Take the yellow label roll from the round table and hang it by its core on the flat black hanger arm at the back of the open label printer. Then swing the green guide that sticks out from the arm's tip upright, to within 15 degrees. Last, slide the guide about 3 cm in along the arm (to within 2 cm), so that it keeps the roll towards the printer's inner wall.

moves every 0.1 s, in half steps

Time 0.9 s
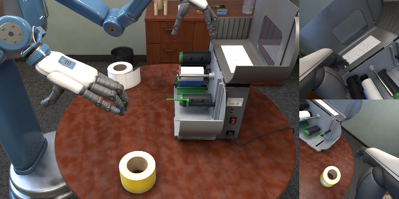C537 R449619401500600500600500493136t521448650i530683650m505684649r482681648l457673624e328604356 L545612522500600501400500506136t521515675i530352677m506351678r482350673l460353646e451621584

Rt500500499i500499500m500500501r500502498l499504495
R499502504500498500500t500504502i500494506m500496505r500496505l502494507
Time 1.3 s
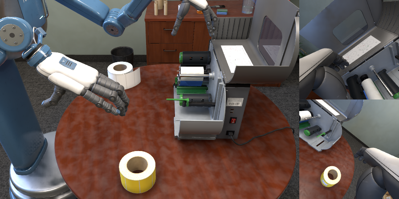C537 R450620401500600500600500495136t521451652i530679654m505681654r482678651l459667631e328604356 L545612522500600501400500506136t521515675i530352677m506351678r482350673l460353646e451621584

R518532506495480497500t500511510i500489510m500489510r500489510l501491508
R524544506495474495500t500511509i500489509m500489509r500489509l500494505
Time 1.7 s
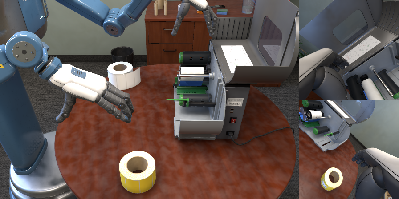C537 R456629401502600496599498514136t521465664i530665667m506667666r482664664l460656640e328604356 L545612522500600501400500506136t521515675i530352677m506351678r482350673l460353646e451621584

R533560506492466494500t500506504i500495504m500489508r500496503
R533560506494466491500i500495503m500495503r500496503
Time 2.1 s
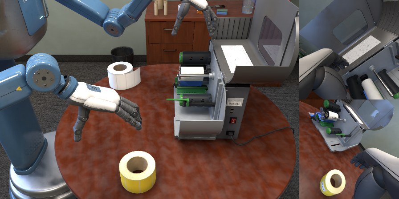C537 R464643402507599492592497539136t521472668i530657672m506657673r482657669l461652643e331602354 L545612522500600501400500506136t521515675i530352677m506351678r482350673l460353646e451621584

R533558506494464493500t500504502
R533558506494464491500t500504502r500499500
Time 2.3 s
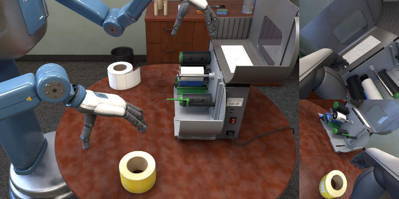C537 R468649402510599490586497552136t521475670i530654673m506656675r482657669l461652643e335600353 L545612522500600501400500506136t521515675i530352677m506351678r482350673l460353646e451621584

R533560506494466491500i500499500m500499500
R533560506494466491500t500506501i500497501m500498500
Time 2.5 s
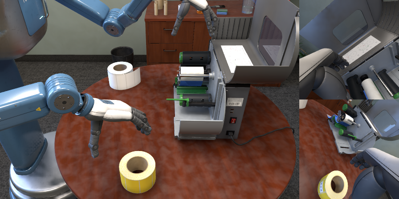C537 R472656403513599489578497563136t521477671i530654673m506655675r482656669l461651643e338599353 L545612522500600501400500506136t521515675i530352677m506351678r482350673l460353646e451621584

R535558505494466493500t500501500i500501500m500499500
R533552506496468493500t500503501i500500501m500499500
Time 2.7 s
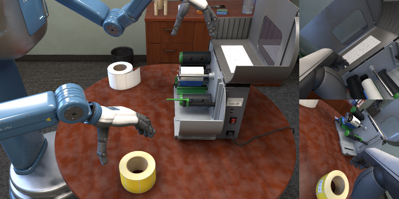C537 R476663403516598488569497572136t521481672i530653674m506654675r482656669l461651643e343602353 L545612522500600501400500506136t521515675i530352677m506351678r482350673l460353646e451621584

R526546505496472493500t500506503i500498501m500498501
R518534506497480495500t500510503i500494502m500497501
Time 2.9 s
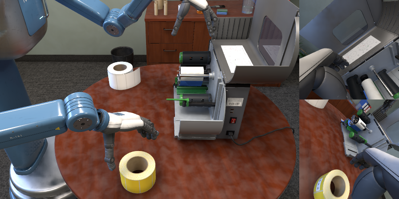C537 R479668403520597489561497580136t521482673i530653674m506654675r482656669l461651643e346606355 L545612522500600501400500506136t521515675i530352677m506351678r482350673l460353646e451621584

R511522503497488497500t500496499i500501499m500502500
R507510502498494499500m500503499
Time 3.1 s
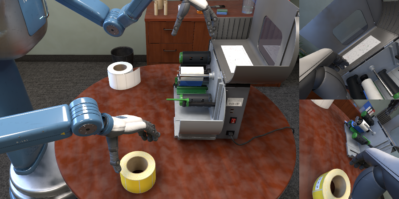C537 R481671403521597489556497583136t521486674i530650675m506653675r482656669l461651643e348608356 L545612522500600501400500506136t521515675i530352677m506351678r482350673l460353646e451621584

hold
hold
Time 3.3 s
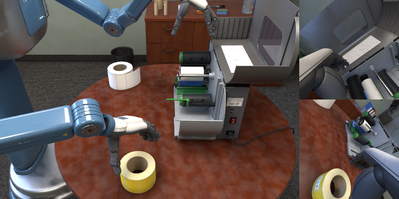C537 R481672404521597488555498583136t521479672i530654674m506655675r482656669l461651643e349609357 L545612523500600501400500506136t521515675i530352677m506351678r482350673l460353646e451621584

Ri500501500
hold
R496496501
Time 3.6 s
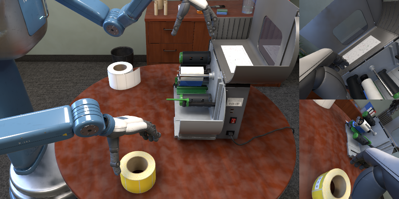C537 R481672404521597488556498583136t521478672i530655673m506655674r482656669l461651643e349609357 L545612523500600501400500506136t521515675i530352677m506351678r482350673l460353646e451621584

R494494502
hold
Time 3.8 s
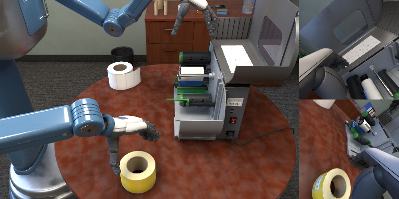C537 R481671404521597488556498583136t521478672i530655674m506655674r482656669l461651643e348608356 L545612522500600501400500506136t521515675i530352677m506351678r482350673l460353646e451621584

hold
Ri500499500l500499500
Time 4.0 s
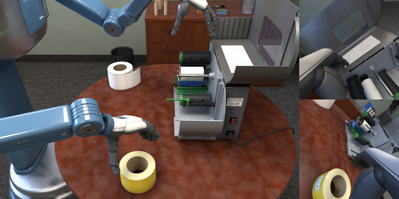C537 R481671404521597488556498583136t521478672i530655674m506655674r482656669l461651643e348608356 L545612522500600501400500506136t521515675i530352677m506351678r482350673l460353646e451621584

R499504502t501501500r500498501
R499514502t501505501i500497501m500498500
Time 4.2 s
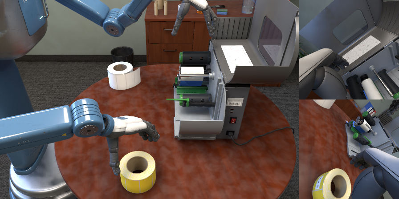C537 R481672404521597488556498583136t521479672i530654674m506655674r482655670l462647645e348608356 L545612522500600501400500506136t521515675i530352677m506351678r482350673l460353646e451621584

R501526502t500500501i500500501m500499501r500499501
R501536502t500502501i500499500m500499500
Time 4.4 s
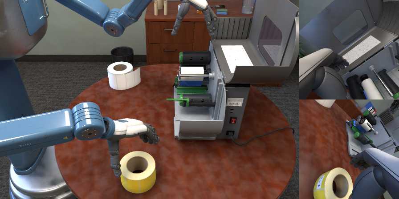C537 R481676403521597488556498583136t521480673i530654674m506654675r482654670l462646646e348610357 L545612522500600501400500506136t521515675i530352677m506351678r482350673l460353646e451621584

R499544504501498498500t500511503i500495502m500497501l498505497
R499548504t500501500i500499500m500500501
